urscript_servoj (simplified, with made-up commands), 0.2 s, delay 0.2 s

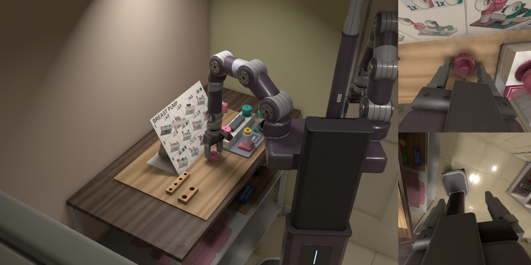R joints 3 11 6 145 0 18 -3, 289 -198 1140, 0 0 -100, 0 -100 0, 94. L joints 46 54 29 96 3 1 -5, 292 429 897, 0 0 -100, 71 -71 0, 66. Torso joints 891. Base. Camera -1429 407 2250, 81 4 -58, 5 -100 0
right: servoj([0.0468, 0.1999, 0.1070, 2.5252, 0.0034, 0.3102, -0.0500])
right: rq_move(0)
left: servoj([0.8036, 0.9482, 0.5041, 1.6678, 0.0597, 0.0164, -0.0797])
left: rq_move(76)
set_torso([0.891])
set_base([0.000, 0.000, 0.0000])

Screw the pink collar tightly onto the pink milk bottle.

left: servoj([0.8092, 0.9203, 0.6633, 1.5170, 0.1531, 0.0321, -0.1787])
set_base([0.000, 0.000, -0.0003])
